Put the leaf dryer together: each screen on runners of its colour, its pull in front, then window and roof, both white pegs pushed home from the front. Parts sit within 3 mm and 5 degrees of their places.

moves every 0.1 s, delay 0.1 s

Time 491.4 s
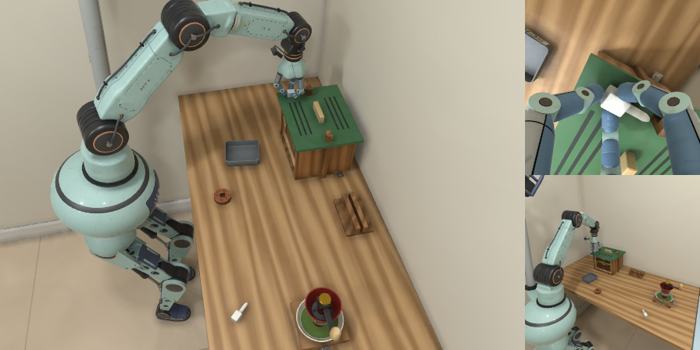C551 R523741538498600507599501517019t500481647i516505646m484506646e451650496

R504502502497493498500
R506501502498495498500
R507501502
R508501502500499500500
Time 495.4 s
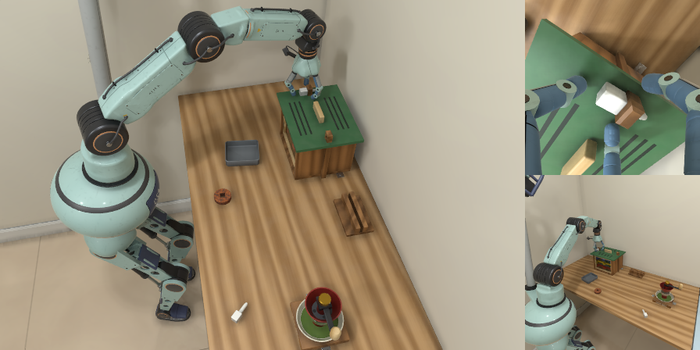C551 R535742541499600504596500527064t500463647i536521647m464520646e459662501

R498482498
R497477492500499500500
R496477484500498500500
R495483469500496500500
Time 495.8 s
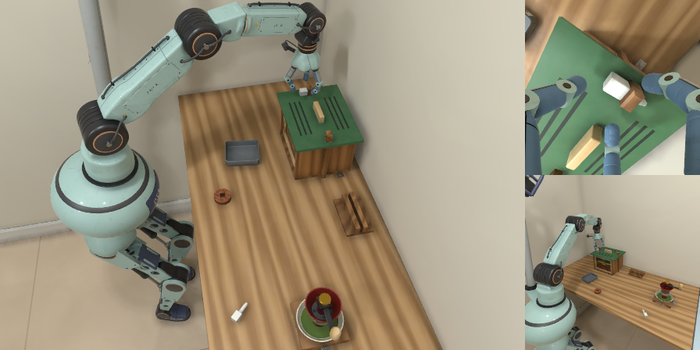C551 R534734538499600504596500528064t500463647i536521647m464520646e458659499

R492492456499494500500
R489499446499493500500
R487503443500493500500
R485506442500493500500
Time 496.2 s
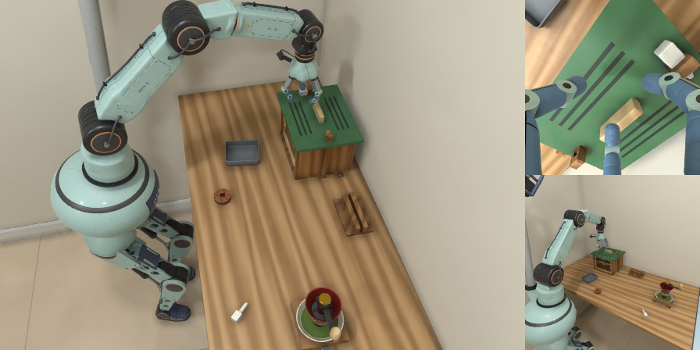C551 R530732519500600503593499537064t500463647i536521647m464520646e452649490

R484509442499493500500
R483510444499494500500
R483511442499494500500
R483512442499494500500
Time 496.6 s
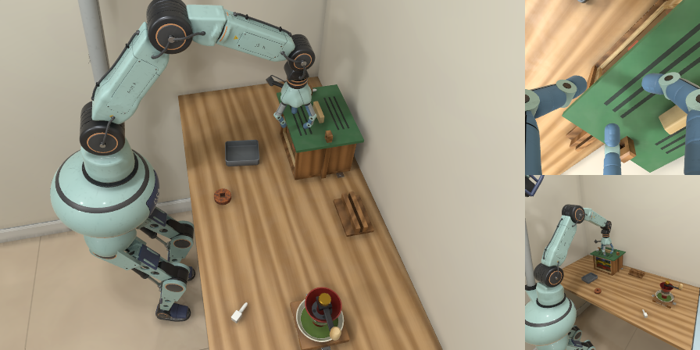C551 R523736494500600503589498546064t500463647i536521647m464520646e445640478

R483512444499494501500
R482513444499494501500
R482513444499495500500
R482514444499495500500
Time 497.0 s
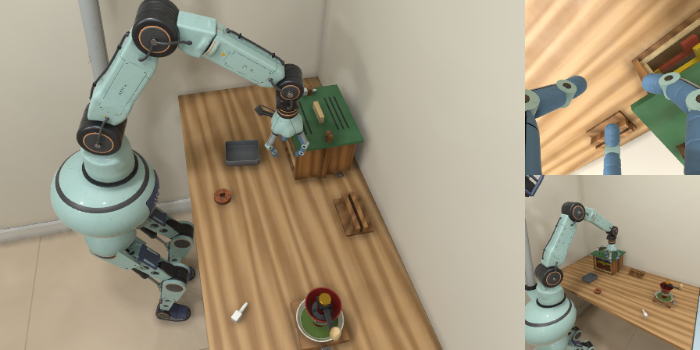C551 R515741469499600503584499553064t500463647i536521647m464520646e440636469

R482513444498494500500
R483513444498494500500
R483513445499495500500
R482515443499495500500
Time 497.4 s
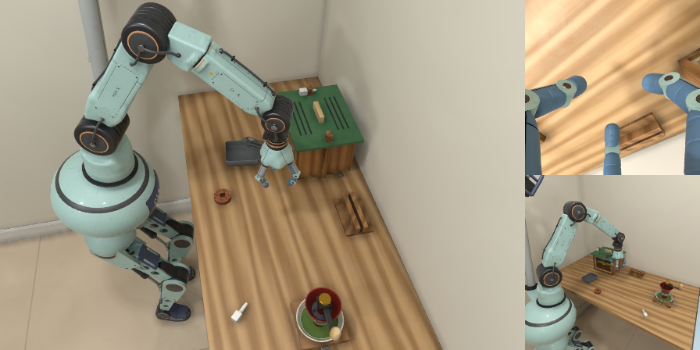C551 R507747445500600502580499560064t500463647i536521647m464520646e438634461

R482514444499495500500
R482514444499494501500
R482514444499494501500
R482515445499495500500
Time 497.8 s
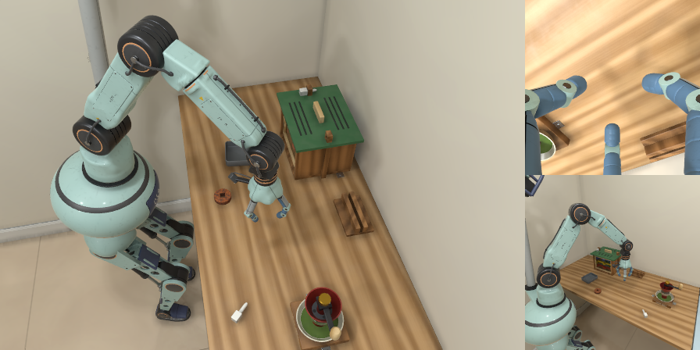C551 R499753421499600502574499567064t500463647i536521647m464520646e438636452

R482515444499495500500
R483515444499494500500
R482516443499494500500
R483516446499494500500
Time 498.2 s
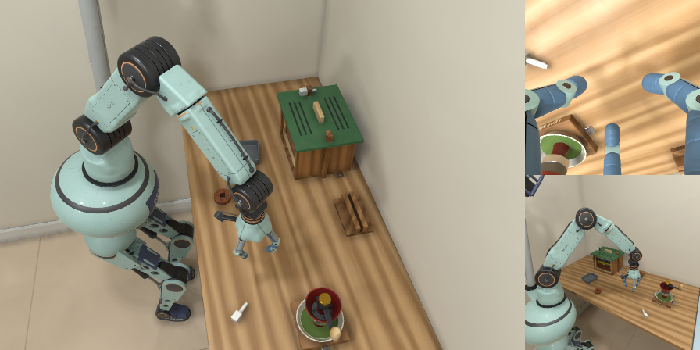C551 R491760396500600502568499573064t500463647i536521647m464520646e440641440

R483517446498494500500
R483518445498494500500
R483519446499495500500
R485518454499496500500
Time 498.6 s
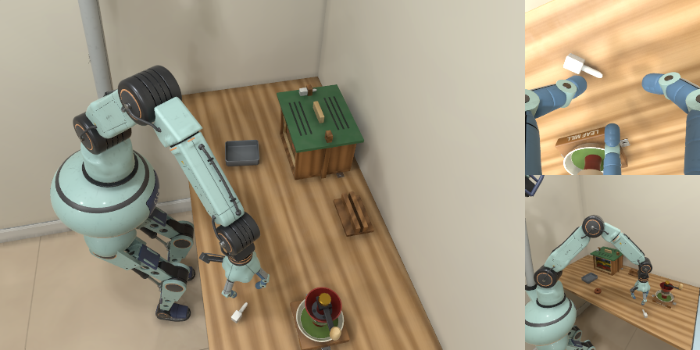C551 R483767373500600501562500579064t500463647i536521647m464520646e440648426

R488517461499496500500
R494516476499497500500
R497515489
R500509497
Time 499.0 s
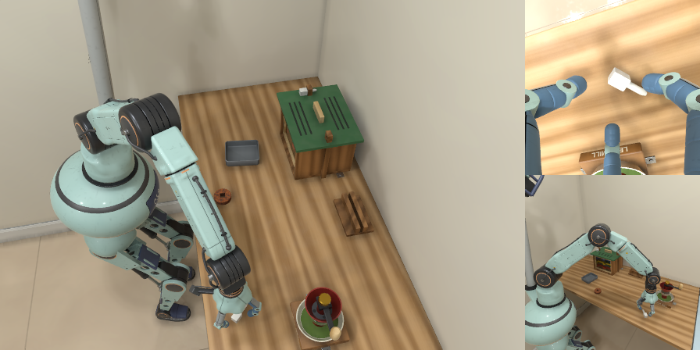C551 R479774359500600501558500582064t500463647i536521647m464520646e440657415

hold
hold
hold
R500506501
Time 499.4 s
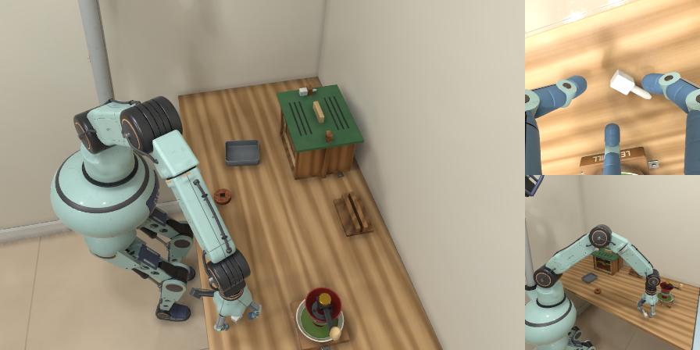C551 R479776358500600500558500582064t500463647i536521647m464520646e441658414

R499512502500501500500
R499519502
R500522502500502500500
R500520502
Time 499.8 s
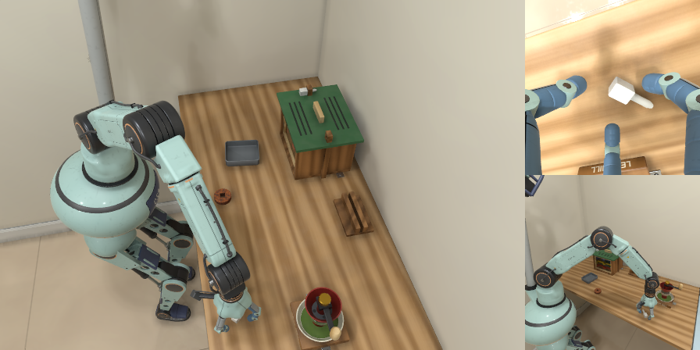C551 R478782359500600500559500581064t500463647i536521647m464520646e442661413

R500515501
hold
R500502500
hold
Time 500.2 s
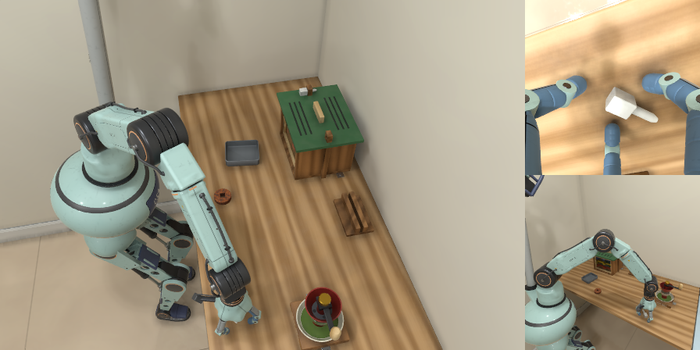C551 R478787360500600500560500580064t500463647i536521647m464520646e444664411

hold
Rt500510500i491495500m509495500
Rt500511501i494497502m506497502
Rt500512501i491495501m509495501
Rt500511500i490494500m509495500
Ri489493498m511494498
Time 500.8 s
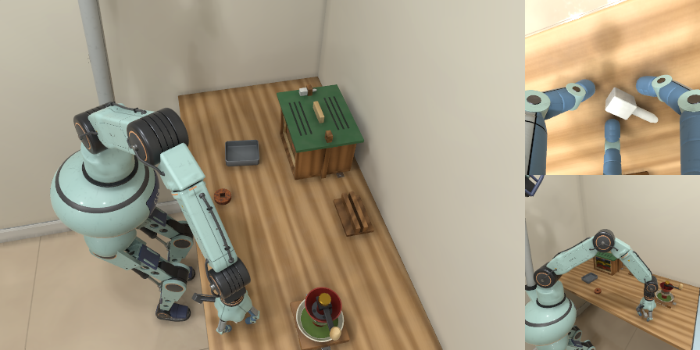C551 R478787360500600500560500580050t500472647i530518648m470517647e444664411

Ri489493497m511494498
Ri489494497m511494498
Ri490494497m510494497
Ri490495497m510494497
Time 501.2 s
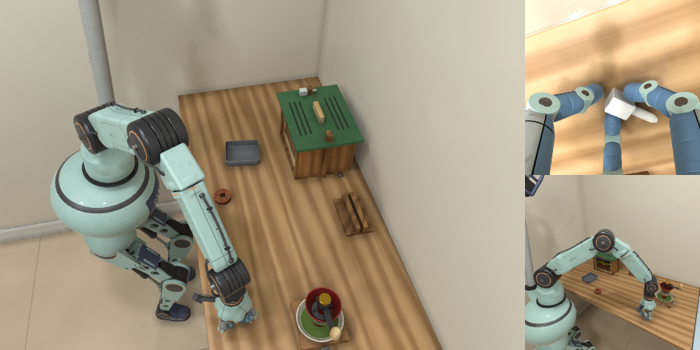C551 R478787359500600500560500580024t500481647i517510646m482510646e444664411

Ri490495497m512494496
Ri489497497m511496496
Rm511498496
R500499500i489499496m510499496
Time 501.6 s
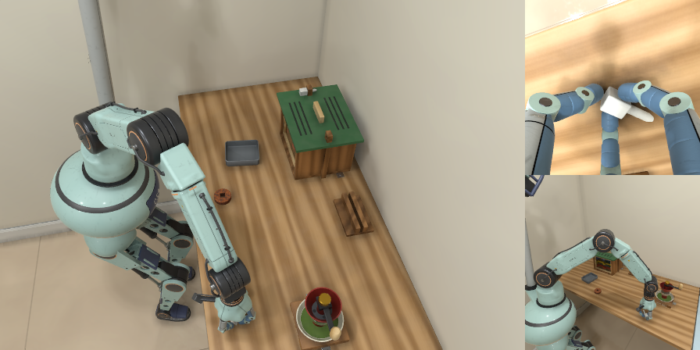C551 R478787359500600500560500580019t500481647i516506646m484505646e444664411

R500492500
R501482501
R503473508
R506467517
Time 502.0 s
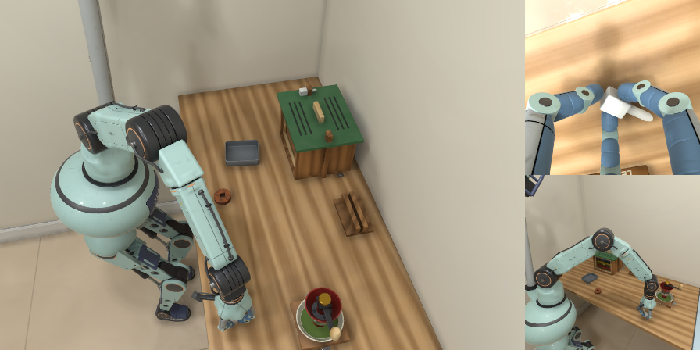C551 R479783360500600500560500580019t500481647i516506646m484505646e443662412

R510465530500502500500
R514469541500504500500
R517472547500505500500
R518475550501506500500
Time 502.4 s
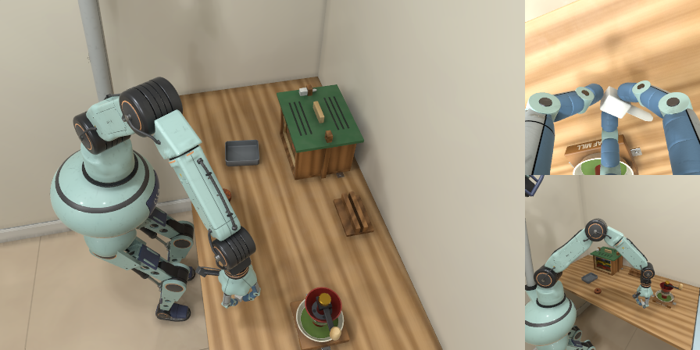C551 R483769371500600499562500578019t500481647i516506646m484505646e441651423

R517478551501507500500
R518479551501508500500
R518481551501508500500
R519482552501508500500
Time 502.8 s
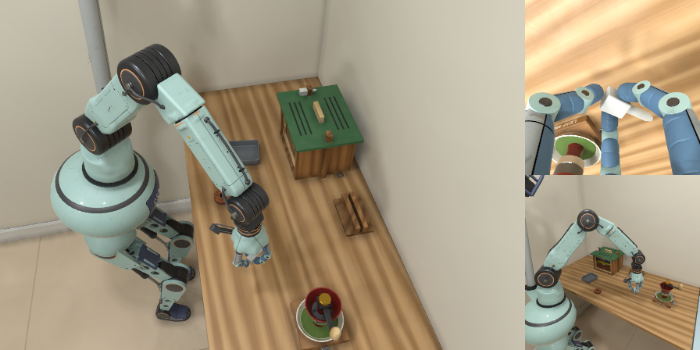C551 R491759393500600500570500572019t500481647i516506646m484505646e440642437

R519483553500508500500
R518483554500508500500
R518484552501508500500
R519484554501509500500
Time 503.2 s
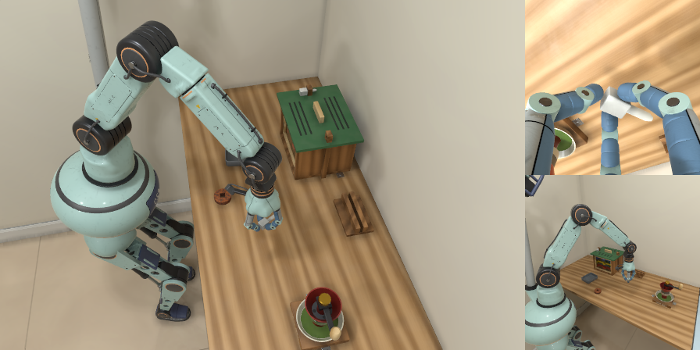C551 R499752416500600499578501563019t500481647i516506646m484505646e438636449

R520485553501509500500
R519486552501509500500
R520486553501509500500
R521486553501509500500
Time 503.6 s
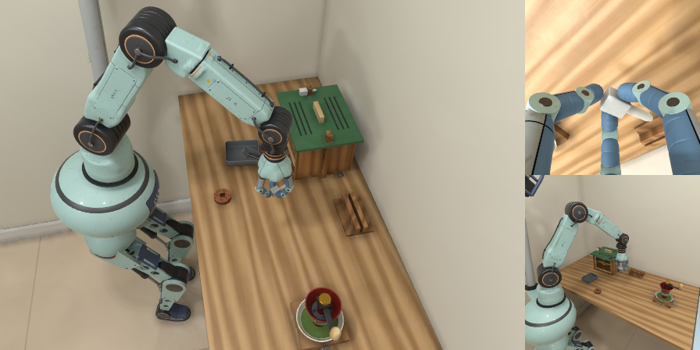C551 R507745439499600499586501552019t500481647i516506646m484505646e438634459

R522487553501510499500
R523489551501510499500
R524491551501511500500
R526494550501512500500
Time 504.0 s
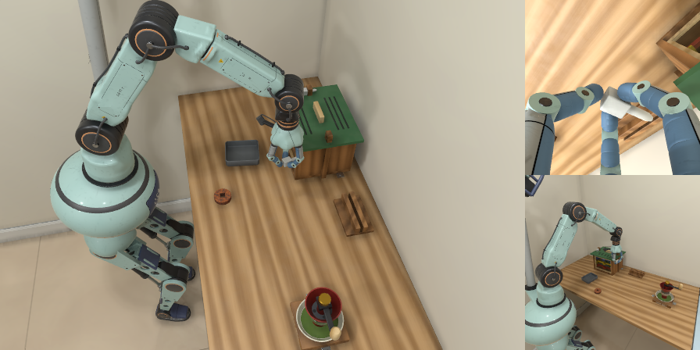C551 R517739462500600499592500539019t500481647i516506646m484505646e441636466

R528499544501512500500
R528504535500510500500
R522508521500507499500
R516509509501504499500
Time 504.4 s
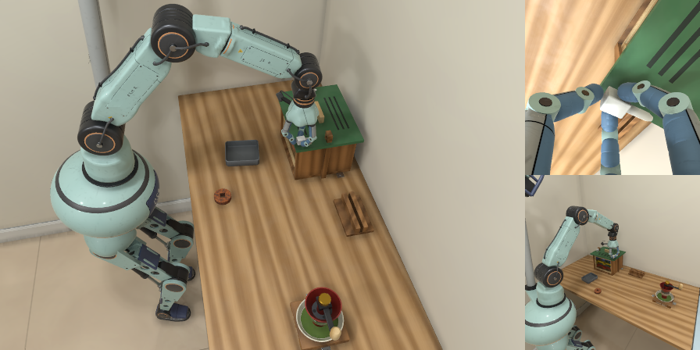C551 R529739481499600499597501523019t500481647i516506646m484505646e449643473

R508506502
hold
R500500500
hold
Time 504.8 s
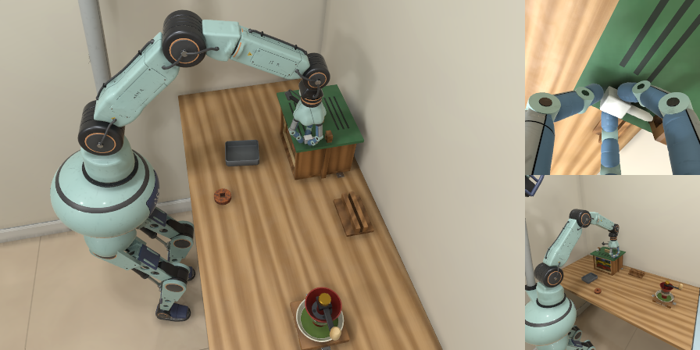C551 R533741483499600500598501519019t500481647i516506646m484505646e453647474

hold
R503502500
R507503500500501499500
R509503500500502499500
